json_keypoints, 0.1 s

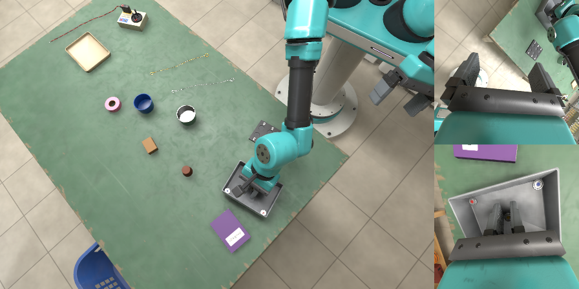R 857 30 31, 49 1 -87, 2 -100 -1, 16. L 509 192 228, 55 -5 -84, 44 -84 34, 94. Camera 968 62 805, -20 -25 -95, -60 79 -8
{"right": {"points": [797.6, 28.5, 135.9, 856.2, 48.0, 31.5, 856.8, 12.1, 31.2]}, "left": {"points": [443.4, 198.2, 328.5, 533.9, 144.6, 247.3, 484.2, 239.8, 209.1]}}

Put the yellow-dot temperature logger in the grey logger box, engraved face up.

{"right": {"points": [797.5, 28.2, 134.2, 856.2, 44.7, 29.8, 856.7, 14.9, 29.7]}, "left": {"points": [443.4, 198.2, 328.5, 533.8, 144.6, 247.3, 484.1, 239.8, 209.1]}}
